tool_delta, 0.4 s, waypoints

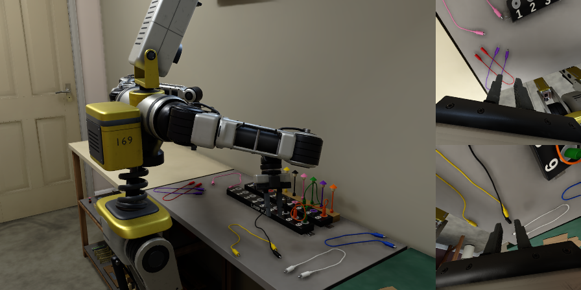R 174 539 1143, 4 92 -38, 99 0 11, 25. L -99 428 1530, 0 100 0, -2 0 -100, 25. Base. Camera 643, 0 27 96, 100 1 0

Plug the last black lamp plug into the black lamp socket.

R476483527489462482500 L500500500
